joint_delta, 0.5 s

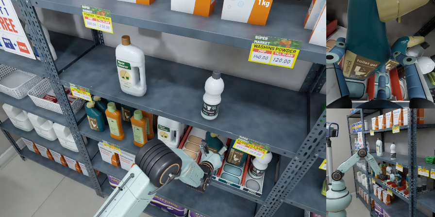R joints 26 42 108 -22 -51 101, 662 -251 154, 95 -15 -26, -15 -99 1, 73, tips 0 -86 143, 18 15 147, -19 16 148. Torso joints 313. Base. Camera -69 -287 1071, 66 30 -69, 41 -91 0

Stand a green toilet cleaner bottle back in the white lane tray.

R474577381520543506485t500525508i493480493m507481493 B500500500
